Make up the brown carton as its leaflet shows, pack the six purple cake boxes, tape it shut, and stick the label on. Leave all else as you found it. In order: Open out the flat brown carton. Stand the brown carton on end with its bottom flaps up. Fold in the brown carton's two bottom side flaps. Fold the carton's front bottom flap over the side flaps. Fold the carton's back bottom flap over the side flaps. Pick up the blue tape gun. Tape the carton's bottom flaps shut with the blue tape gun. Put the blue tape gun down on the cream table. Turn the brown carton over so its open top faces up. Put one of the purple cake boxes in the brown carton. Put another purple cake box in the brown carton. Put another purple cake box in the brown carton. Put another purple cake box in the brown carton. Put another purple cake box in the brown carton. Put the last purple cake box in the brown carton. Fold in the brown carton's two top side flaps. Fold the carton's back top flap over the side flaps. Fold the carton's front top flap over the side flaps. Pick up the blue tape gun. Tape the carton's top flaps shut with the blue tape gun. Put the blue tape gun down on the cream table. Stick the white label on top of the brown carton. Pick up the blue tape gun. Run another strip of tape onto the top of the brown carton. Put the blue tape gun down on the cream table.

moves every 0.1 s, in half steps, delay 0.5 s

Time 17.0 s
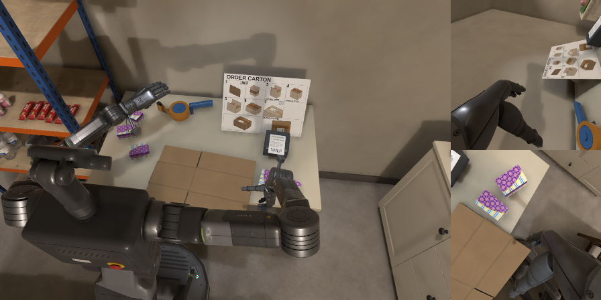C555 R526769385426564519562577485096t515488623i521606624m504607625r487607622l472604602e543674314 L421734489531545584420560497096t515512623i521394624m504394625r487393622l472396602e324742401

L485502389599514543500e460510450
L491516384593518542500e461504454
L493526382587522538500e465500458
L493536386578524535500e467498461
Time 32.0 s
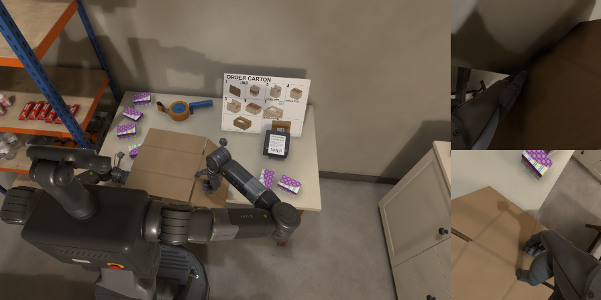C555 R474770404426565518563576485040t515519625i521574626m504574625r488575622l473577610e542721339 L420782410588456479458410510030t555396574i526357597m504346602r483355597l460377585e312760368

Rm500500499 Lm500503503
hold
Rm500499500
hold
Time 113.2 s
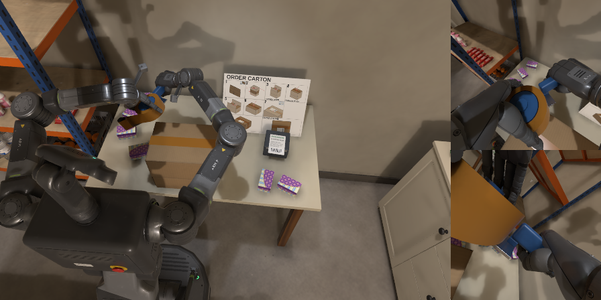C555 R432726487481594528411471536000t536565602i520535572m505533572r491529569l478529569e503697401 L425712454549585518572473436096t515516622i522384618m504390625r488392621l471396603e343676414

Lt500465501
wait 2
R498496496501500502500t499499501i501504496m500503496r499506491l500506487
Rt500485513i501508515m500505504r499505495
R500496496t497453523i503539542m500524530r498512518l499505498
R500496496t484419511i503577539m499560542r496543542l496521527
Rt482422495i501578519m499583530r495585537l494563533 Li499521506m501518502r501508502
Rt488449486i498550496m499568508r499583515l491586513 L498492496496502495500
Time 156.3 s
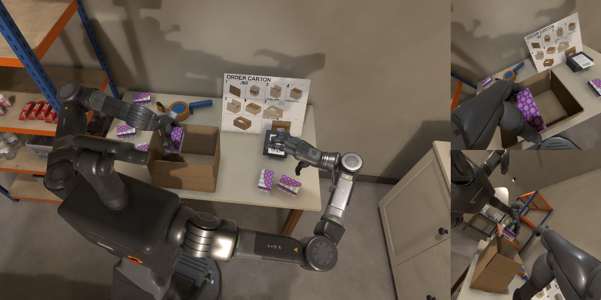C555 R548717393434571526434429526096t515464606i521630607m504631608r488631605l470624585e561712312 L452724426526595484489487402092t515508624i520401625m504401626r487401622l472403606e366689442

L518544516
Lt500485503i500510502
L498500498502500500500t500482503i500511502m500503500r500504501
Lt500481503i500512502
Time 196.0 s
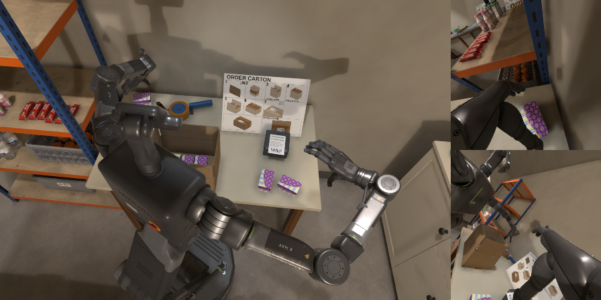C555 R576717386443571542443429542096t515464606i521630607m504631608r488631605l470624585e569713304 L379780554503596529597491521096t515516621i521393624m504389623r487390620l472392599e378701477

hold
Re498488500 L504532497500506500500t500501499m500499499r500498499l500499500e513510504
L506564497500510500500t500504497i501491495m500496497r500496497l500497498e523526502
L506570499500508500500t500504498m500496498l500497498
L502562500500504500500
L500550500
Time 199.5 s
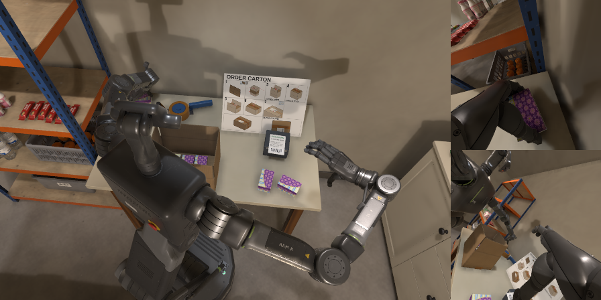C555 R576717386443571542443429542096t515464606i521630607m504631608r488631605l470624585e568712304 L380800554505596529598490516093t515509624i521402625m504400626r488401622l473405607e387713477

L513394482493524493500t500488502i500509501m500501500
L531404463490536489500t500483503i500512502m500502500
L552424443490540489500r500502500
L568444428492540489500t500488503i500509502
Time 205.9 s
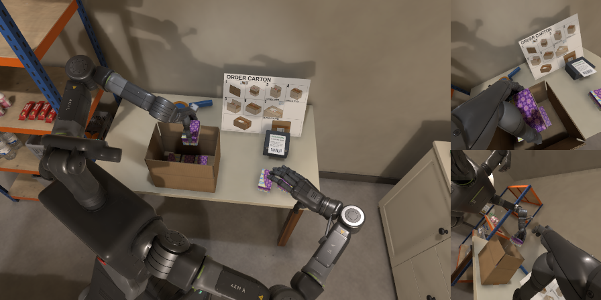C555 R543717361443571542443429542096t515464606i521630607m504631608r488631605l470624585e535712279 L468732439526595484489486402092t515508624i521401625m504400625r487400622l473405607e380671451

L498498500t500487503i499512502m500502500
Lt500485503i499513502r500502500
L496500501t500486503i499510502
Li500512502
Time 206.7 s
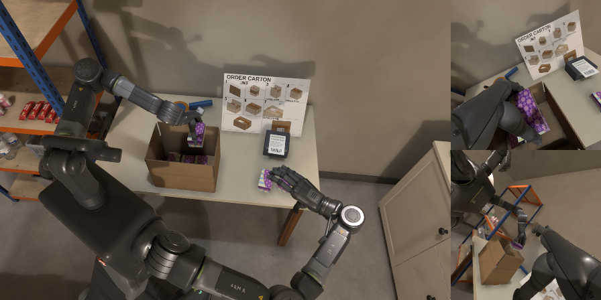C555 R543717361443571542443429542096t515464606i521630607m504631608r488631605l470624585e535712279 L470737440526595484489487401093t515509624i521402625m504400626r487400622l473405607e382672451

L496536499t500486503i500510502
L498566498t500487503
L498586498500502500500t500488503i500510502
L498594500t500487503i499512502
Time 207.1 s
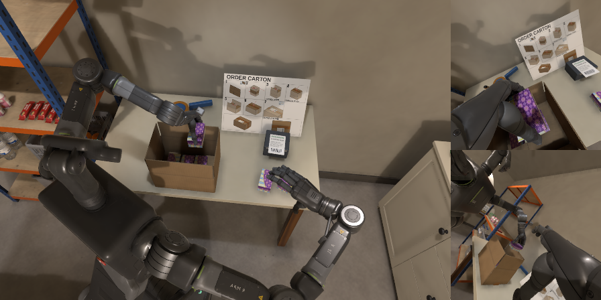C555 R543717361443571542443429542096t515464606i521630607m504631608r488631605l470624585e535712278 L470737440526595484489487401093t515509624i521402625m504400626r487401622l473405607e382672451

L496596501t500484503i499514501m500502500r500502501
L496596499t500483503
L496596499e524554500
L496592501t501484503i500511502r500501500
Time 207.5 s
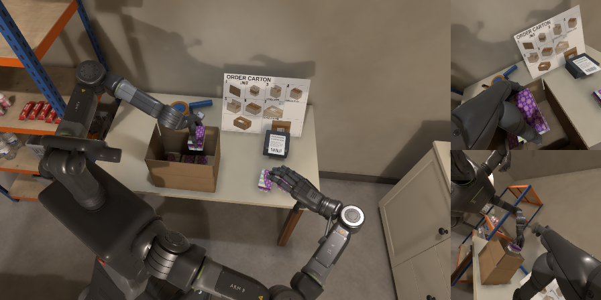C555 R543717361443571542443429542096t515464606i521630607m504631608r488631605l470624585e535712279 L470744440526595484489487401093t515509624i521401625m504400626r487400622l473405607e383676452

L498580500t501487503i500510502m500501500r500500499
L498562498t501489502i500508501m500499500
L496544501t500490502r500501500
L496528499t500489502i500511501m500501500r500503501
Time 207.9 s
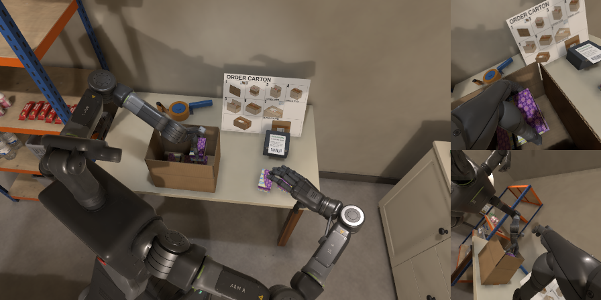C555 R543717361443571542443429542096t515464606i521630607m504631608r488631605l470624585e535712279 L470765440526595484488487402093t515509624i521402625m504400626r487401622l473405607e387688453

Li500509502m500501500
L498502498t501491502i500508502r500501500
Lt500492502i500506501m500499500
Lt500493502
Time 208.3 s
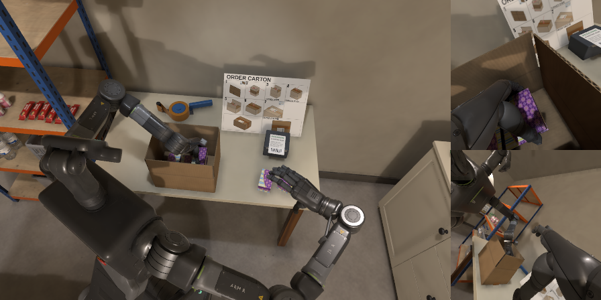C555 R543717361443571542443429542096t515464606i521630607m504631608r488631605l470624585e535712278 L470784440526595484488487402093t515508624i521401625m504399626r487400622l473405607e390700453

Lt500495501i500504501
Lt500499500i500501500m500501500r500500501l500499500
Lt501500500i500499500m500499500r500499500
Lt500501500i500499500r500498500l500499499
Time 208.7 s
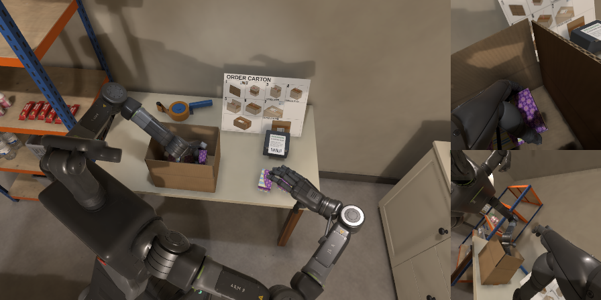C555 R543717361443571542443429542096t515464606i521630607m504631608r488631605l470624585e535712278 L470786440526595484488487402093t515509624i521401625m504400626r487400622l473405607e391701453

Lt500501500i500498501m500497500r500498500l500498499
Lt500502499i500498500m500497500r500497500l500497499
Lt500506497i500492497m500493498r500493498l500492496
Lt500507497i500491496m500493498r500492498l500492496
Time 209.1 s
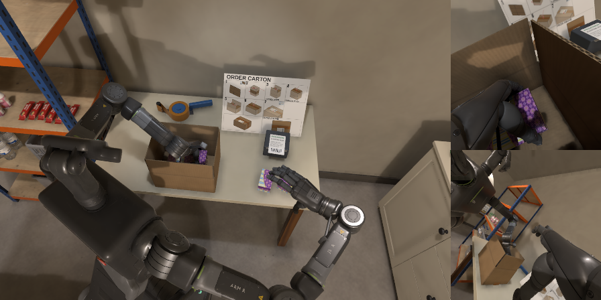C555 R543717361443571542443429542096t515464606i521630607m504631608r488631605l470624585e535712278 L470786440526595484488487402095t515510624i521401625m504399626r487400622l473405607e391701453

Lt500505497i500487494m500495498
Lt500501499i500493496l500496498
L498488500t500499500i500497498l499496497
L498464500t501499501i500499499
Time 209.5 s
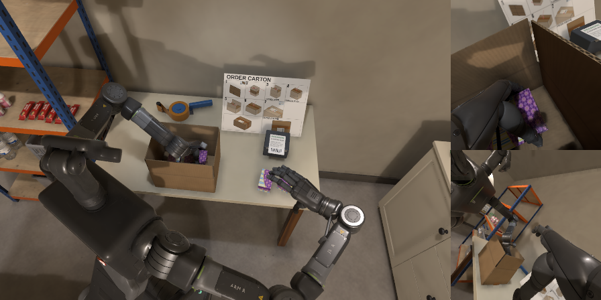C555 R543717361443571542443429542096t515464606i521630607m504631608r488631605l470624585e535712279 L470786440526595484488487402096t515513623i521397625m504396626r487396622l473402605e391701453

L498438500t500499501
L498418498l500498499
L496402499
L496388501l499498498e482430499
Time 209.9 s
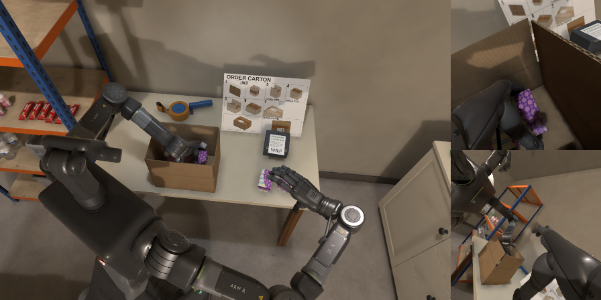C555 R543717361443571542443429542096t515464606i521630607m504631608r488631605l470624585e535712279 L470786440526595484488487402096t515518620i521390623m504390623r487389620l473394601e391701453

L498376500l499498498e481422495
L498370500e480422491
L489388506501502504500l499496497
L470432527504510510500
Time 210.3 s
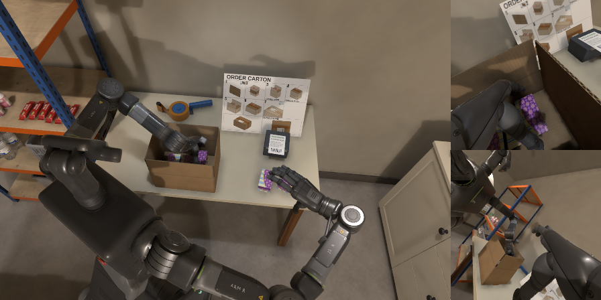C555 R543717361443571542443429542096t515464606i521630607m504631608r488631605l470624585e535712278 L470773440526595484488487402096t515516621i521393624m504390623r487389620l473394601e388691453

L455472546504516515500
L446486555507518517500
L446486555507518517500
L448486553507520517500
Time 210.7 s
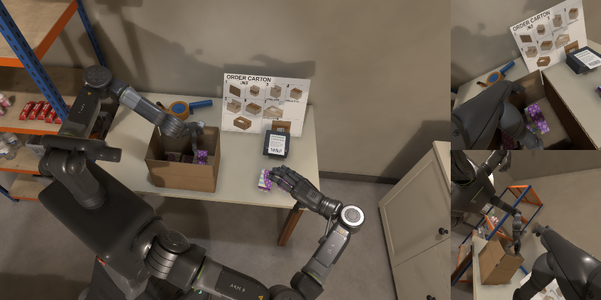C555 R543717361443571542443429542096t515464606i521630607m504631608r488631605l470624585e535711278 L470750440526595484488487402096t515516621i521393624m504390623r487389620l472394601e384679453

L454488544506516515500
L473492524506508509500
hold
hold
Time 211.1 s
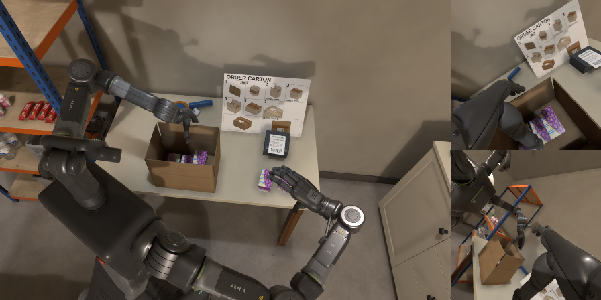C555 R543717361443571542443429542096t515464606i521630607m504631608r488631605l470624585e535711279 L460741450514598486479489403096t515516621i521393624m504390623r487389620l472394601e371673452

L498498500500500500500
B500497500
B501490500
B503482500
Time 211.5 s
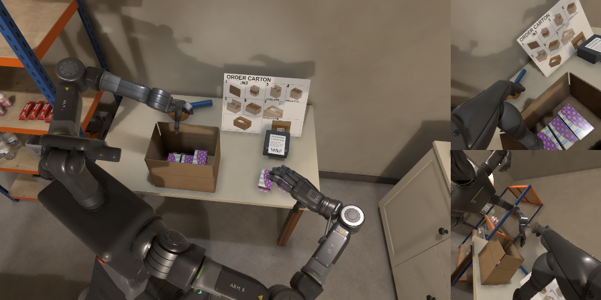C555 R543717361443571542443429542096t515464606i521630607m504631608r488631605l470624585e535711279 L453739457504599489471490405096t515516621i521393624m504390623r487389620l472393601e366672452

L503498495 B504474500
B505467500
B505459500
B506453499
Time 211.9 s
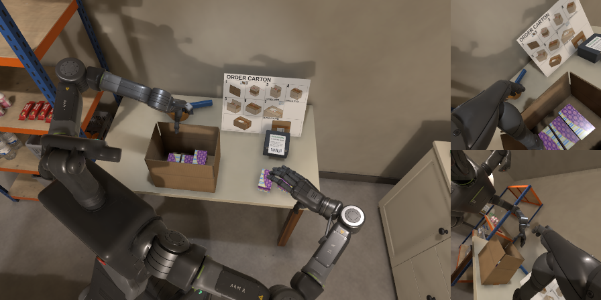C555 R543717361443571542443429542096t515464606i521630607m504631608r488631605l470624585e536711278 L453739457504599489471491405096t515516621i521393624m504390623r487389620l472393601e367672452

B507449499
B508445499
B508443500
B508440500
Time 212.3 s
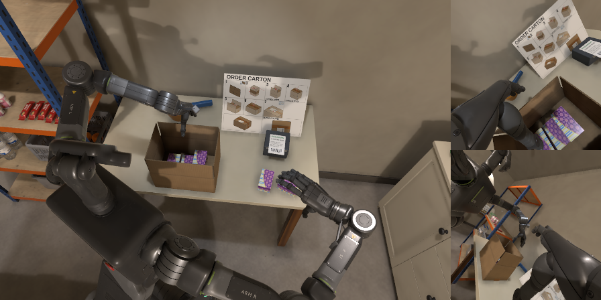C555 R554716355443571542443429542096t515464606i521630607m504631608r488631605l470624585e549711271 L464739451504599489471491405096t515516621i521393624m504390623r487389620l472393601e380672445

B508440500
L496498499 B509439499
B508441499
B508443500
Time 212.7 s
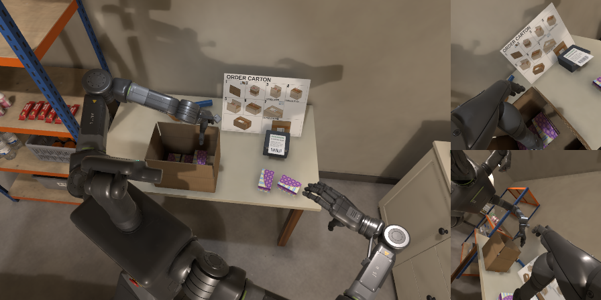C555 R575717343443571542443429542096t515464606i521630607m504631608r488631605l470624585e570711259 L485739440504599489471491405096t515516621i521393624m504390623r487389620l472393601e401672433

B507448500
B507452500
B506458500
B505465500
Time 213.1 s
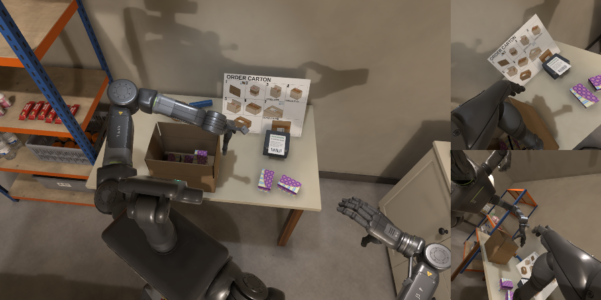C555 R598717330443571542443429542096t515464606i521630607m504631608r488631605l470624585e593711247 L508739427504599489470491405096t515516621i521393624m504390623r487389620l472393601e424672421

B504472499
B503480500
B502487500
hold
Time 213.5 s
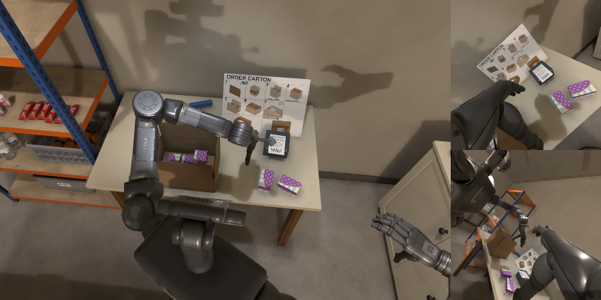C555 R618717320443571542443429542096t515464606i521630607m504631608r488631605l470624585e611711236 L528739416504599489471491405096t515516621i521393624m504390623r487389620l472393601e442673411

hold
hold
hold
hold
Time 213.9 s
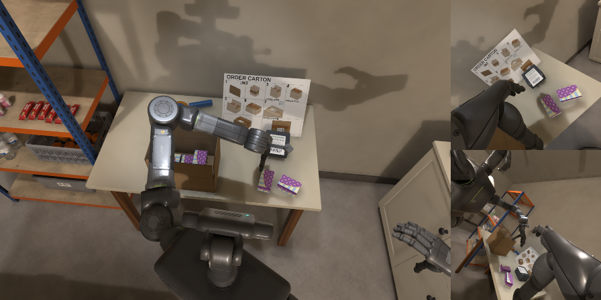C555 R627717314443571542443429542096t515464606i521630607m504631608r488631605l470624585e619711232 L537739411504599489470491405096t515516621i521393624m504390623r487389620l472393601e450673407

L502504500
L507538507
L513576516
L518596521
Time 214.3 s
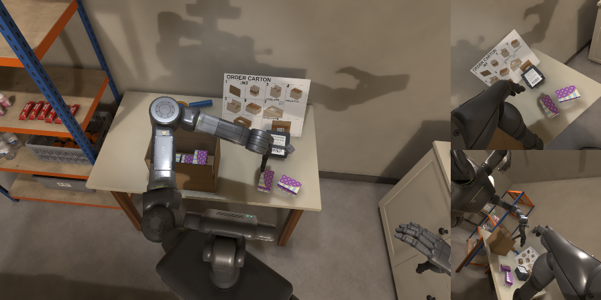C555 R627716314443571542443429542096t515464606i521630607m504631608r488631605l470624585e620711232 L537739411504599489470491405096t515516621i521393624m504390623r487389620l472393601e451672406

L520598521
L519596519
L519598519
L519596519e541550502
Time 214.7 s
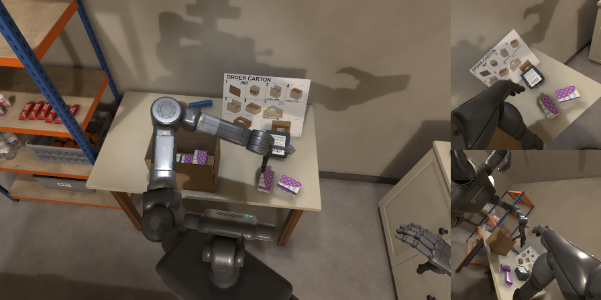C555 R628717314443571542443429542096t515464606i521630607m504631608r488631605l470624585e620711232 L539744412504599489471490405096t515516621i521393624m504390623r487389620l472393601e454676407

L517590518
L510556513
hold
L498498500
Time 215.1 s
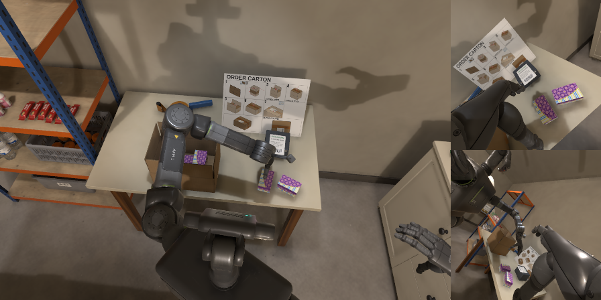C555 R628717314443571542443429542096t515464606i521630607m504631608r488631605l470624585e620711232 L544765416503599489470490405096t515516621i521393624m504390623r487389620l472393601e462688409

hold
hold
hold
Lt500504497i500491495m500496497r501496497l500496497
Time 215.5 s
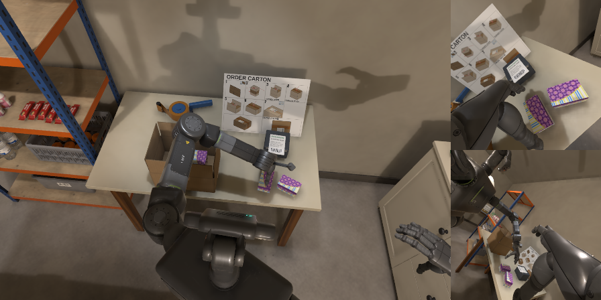C555 R628717314443571542443429542096t515464606i521630607m504631608r488631605l470624585e620711232 L547781420503599489470490405096t515516621i521393624m504390623r487389620l472393601e467695409

Li500490495
Lm500497498
Lr500499499l499496497
hold
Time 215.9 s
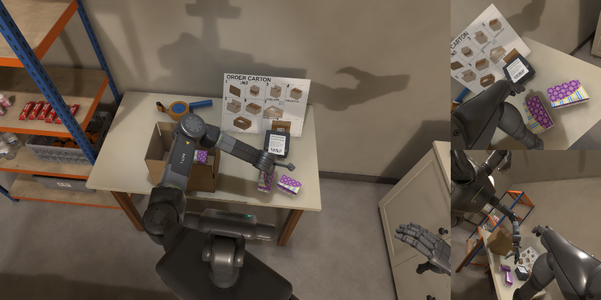C555 R628717314443571542443429542096t515464606i521630607m504631608r488631605l470624585e620711232 L547781419504599489470491405096t515516621i521393624m504390623r487389620l472393601e467695409

hold
Ll499497497
hold
hold
L496532503
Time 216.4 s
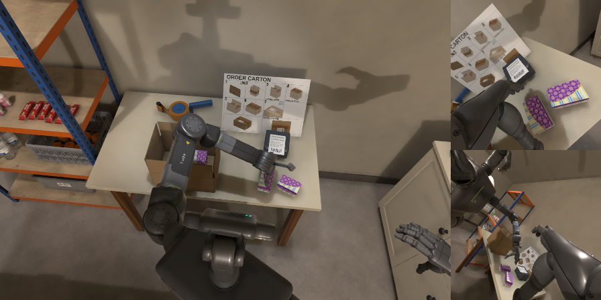C555 R628717314443571542443429542096t515464606i521630607m504631608r488631605l470624585e620711232 L547781419504599489470491405096t515520618i521387621m504386621r488385617l472391599e467695409

L495564507
L495572505
L496558503
L498552500
L498546498
L498530498
